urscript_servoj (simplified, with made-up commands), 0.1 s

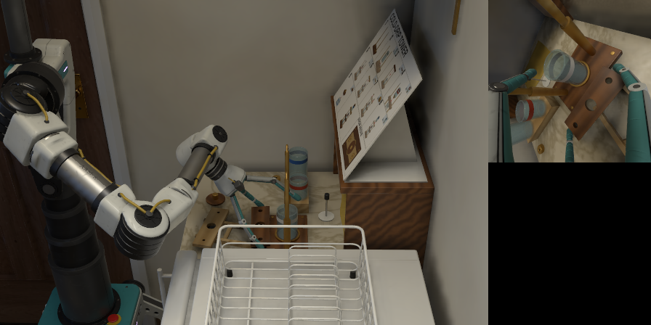R joints 62 33 -79 114 -159 82 76, 597 -28 56, 69 3 -72, -72 -3 -69, 175, tips 0 -83 200, 90 52 197, -90 52 197. Torso joints 324. Base. Camera 648 -1399 1134, -8 83 -55, 100 6 -4
servoj([1.0830, 0.5810, -1.3753, 1.9817, -2.7726, 1.4388, 1.3218])
rq_move(0)
set_thumb([0.000, -0.083, 0.200])
set_index([0.090, 0.052, 0.197])
set_middle([-0.090, 0.052, 0.197])
set_torso([0.324])
set_base([0.000, 0.000, 0.0000])

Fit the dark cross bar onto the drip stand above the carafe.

set_index([0.085, 0.049, 0.199])
set_middle([-0.085, 0.049, 0.199])
set_base([0.000, 0.000, 0.0002])
